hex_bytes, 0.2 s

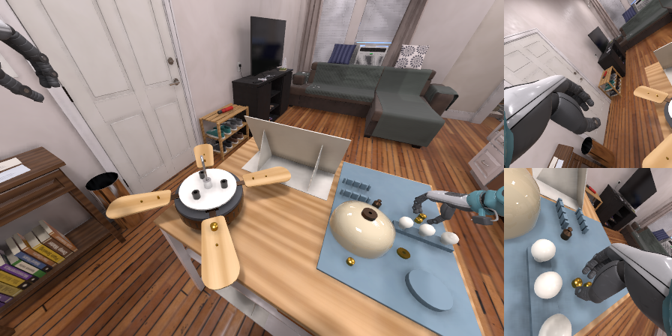R 602 498 351, 1 100 -1, -21 1 98, 29, tips 15 25 124, 21 69 125, 4 68 125. L -388 79 334, -1 94 34, 5 34 -94, 26, tips 15 -26 124, 21 -68 125, 5 -68 125. Base. Head 0 39. Camera 544, 0 63 78, 100 0 0

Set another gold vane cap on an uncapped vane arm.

8218058AD800800800B3B800800800800800800800800800800800800800800800BA3800800800800800800800800800800800800800800
